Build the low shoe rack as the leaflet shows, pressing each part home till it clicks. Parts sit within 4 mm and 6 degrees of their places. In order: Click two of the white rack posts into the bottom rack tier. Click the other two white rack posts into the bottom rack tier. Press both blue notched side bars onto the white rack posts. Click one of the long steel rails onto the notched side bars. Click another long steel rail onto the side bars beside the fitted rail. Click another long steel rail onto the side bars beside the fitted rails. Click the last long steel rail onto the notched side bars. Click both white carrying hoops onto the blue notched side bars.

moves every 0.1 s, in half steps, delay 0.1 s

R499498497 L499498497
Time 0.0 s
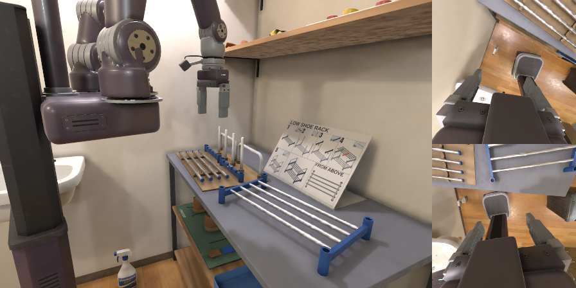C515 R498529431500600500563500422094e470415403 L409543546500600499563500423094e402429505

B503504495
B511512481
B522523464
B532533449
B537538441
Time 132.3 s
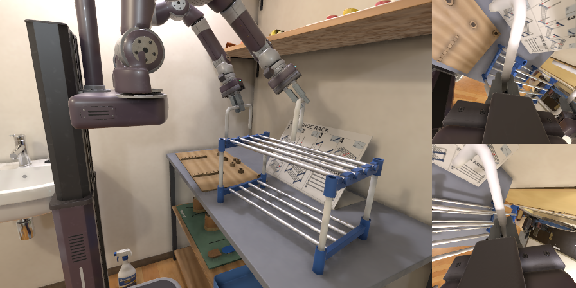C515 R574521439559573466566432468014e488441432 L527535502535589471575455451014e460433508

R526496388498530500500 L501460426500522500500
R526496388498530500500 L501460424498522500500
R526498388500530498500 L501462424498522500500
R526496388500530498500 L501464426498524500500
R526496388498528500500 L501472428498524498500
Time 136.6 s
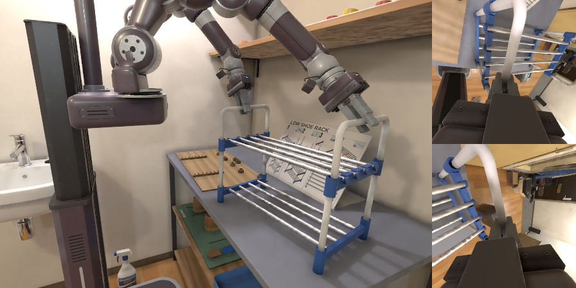C515 R588528380537569437539427444014e508452413 L527533468523589460550454427014e464434493

hold
hold
L502514498
L502528498
L500530498
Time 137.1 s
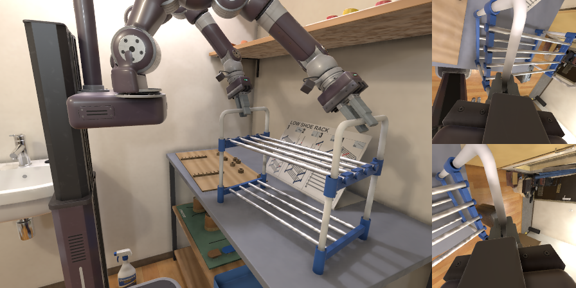C515 R587528380537568437539427444014e508453414 L528535468523589460550454427014e465435493

L498534498
L496536500
L496532500
L496518500
L496502500
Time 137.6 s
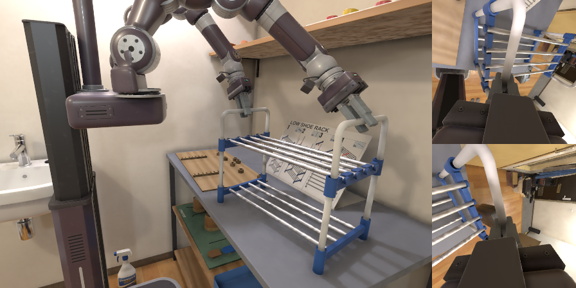C515 R587528380537569437539427444014e508453414 L528535468524588460550453427014e465436493

R499528496 L496492500501502504500
L496484500
L496482500
hold
hold
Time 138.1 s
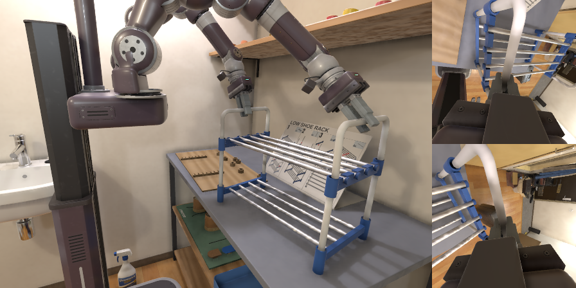C515 R588528380537569438539427444014e507453413 L528534467523589461551455427014e465435493

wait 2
L496502503
L496514503500502500532
L498512504
hold
L504502497
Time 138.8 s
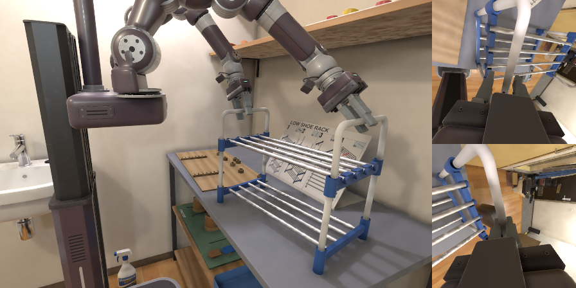C515 R587528380537568437539427444014e508453414 L527536468523589460551454427046e465436493

hold
hold
hold
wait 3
L509502495
L511502495
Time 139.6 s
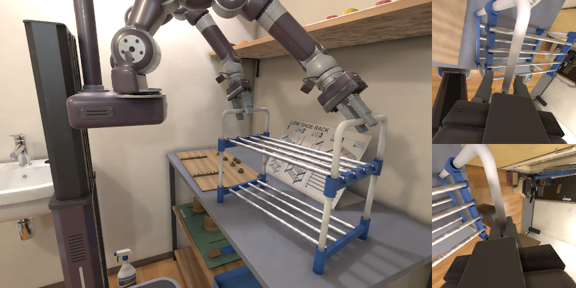C515 R587528380537569438539427444014e508453413 L527536468523589460550455427046e466436493

L509502495
hold
hold
R499508494
R499488494
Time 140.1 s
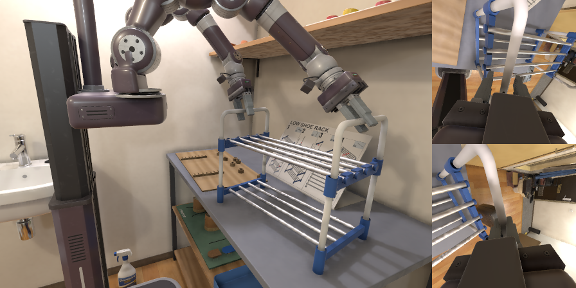C515 R587528380537569438539427444014e508453413 L528537467522589460550455427046e466437492

R499474496
R496466500
hold
R494488503
hold
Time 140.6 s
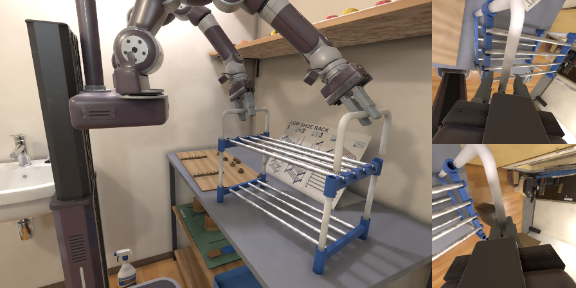C515 R588524380536570438541429443014e506449413 L529537467522589460550455426046e466436492

hold
R498500500
hold
hold
hold
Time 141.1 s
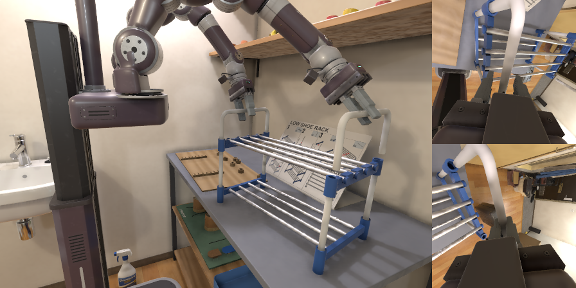C515 R588524380536570438541429443014e506449413 L529537467522589460550455426046e466436492

R496504503
R495512505
R495518505
R496520503
R496520501
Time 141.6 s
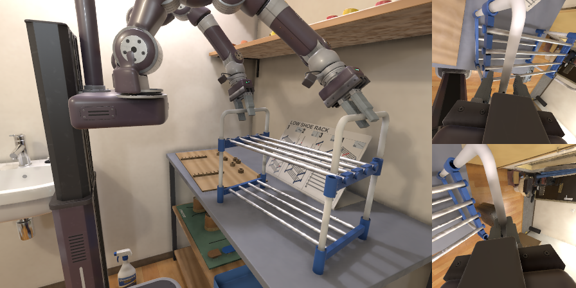C515 R587526380536570438541429443014e507450413 L529537467522589460550455426046e466436492

R496518501
R496518500
R496516500
R496508500
hold
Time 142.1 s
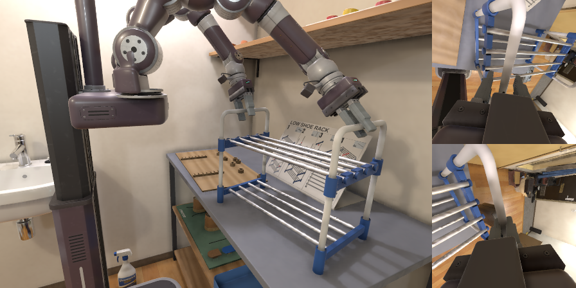C515 R587532380536570438540429443014e508453413 L529537467522589460550455426046e466436492

hold
hold
R496512500
R496528500
R496534501
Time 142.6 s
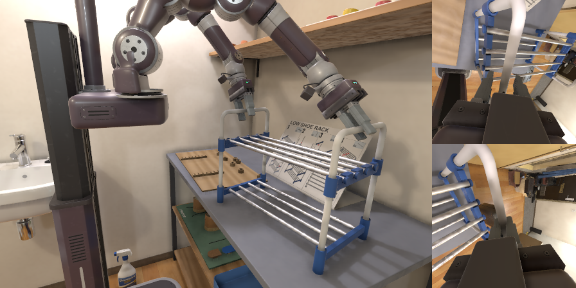C515 R587533380536570438540428443014e508454413 L529537467522589460550455426046e466436492

R494542501
R494542499
R494540499
R494524499
R494506499
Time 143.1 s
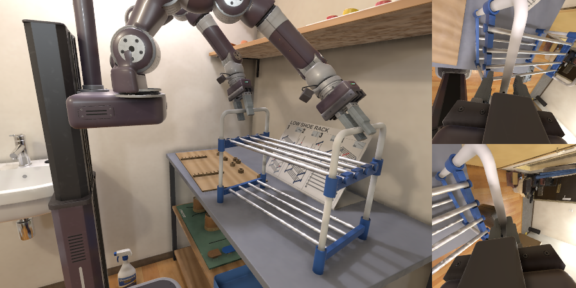C515 R587533380538568437539427444014e509456414 L528537467523589460550455426046e466437492

R494494501
R494484501
R494482501
hold
hold
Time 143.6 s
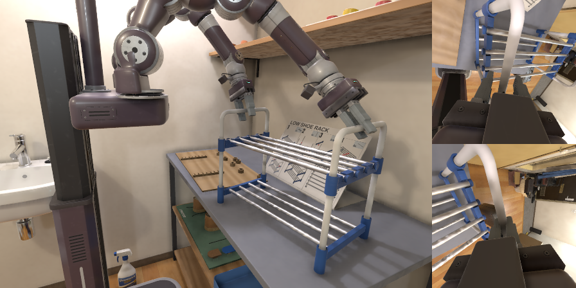C515 R587532380536570438540429443014e508453413 L529537467522589460551455426046e466436493

hold
hold
R498494502
hold
hold
R494506501
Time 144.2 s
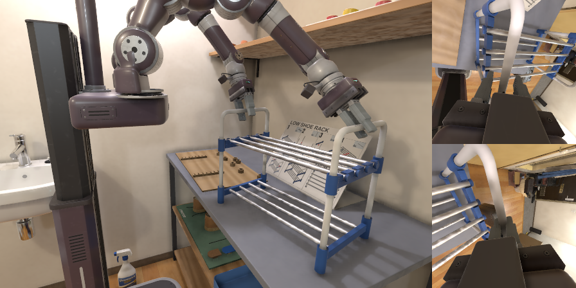C515 R587531380536570439540429443014e508453413 L529537467522589460550455426046e466436492

R496518501500502500532
R494518501
hold
R496500503
hold
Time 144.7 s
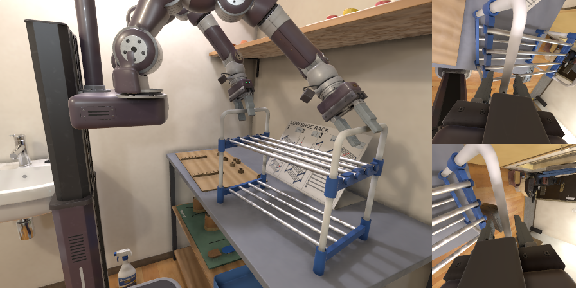C515 R587534380536570438540429442046e509455413 L529537467522589460550455426046e466436492

hold
hold
hold
R483476520 L488470515
R468452534500500500504 L477442521500500500504
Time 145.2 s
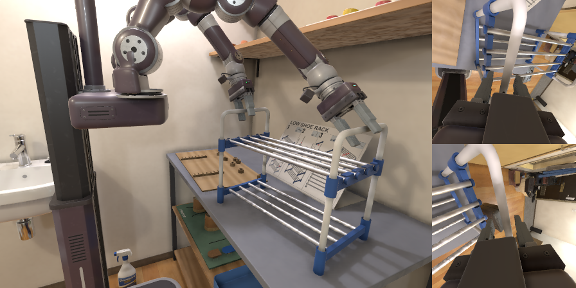C515 R587534380536570438540429442046e509455414 L529537467522589460550455426046e466436492

R443440517 L451432506
R423442488500500500510 L428436481500500500506
R412450461e426450479 L415446457e459468493
R412458443500502502510e455474486 L412458445500500502505e426460483
R415462439e429452475 L413462441
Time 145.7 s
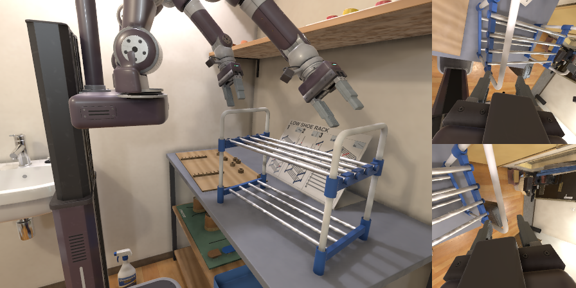C515 R572521381537570438540429443056e494442413 L516522465523589460550454427056e451424492

R415464441500500500504 L412466443500502502504
R422464450500500500500 L419468452
R433472457 L431472459
R450478468 L449478469498500500500
R467486478e486482496 L468486480e480484498
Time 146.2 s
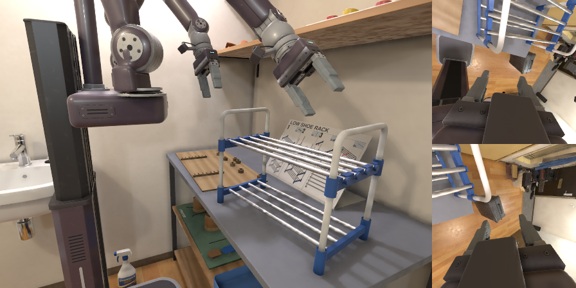C515 R552512367537570439540429443065e475432407 L495513451522589461550455426065e433415489

R483492490e511462495 L485494490e496490498
L496498498
hold
hold
hold
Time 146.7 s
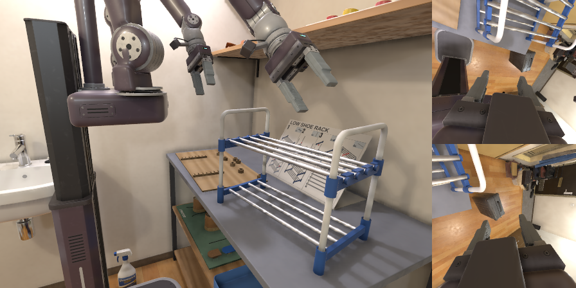C515 R548511364536570438540429442065e475425406 L491511448522589460550454427065e430413489

hold
hold
L496498501
L494498503
L493498505
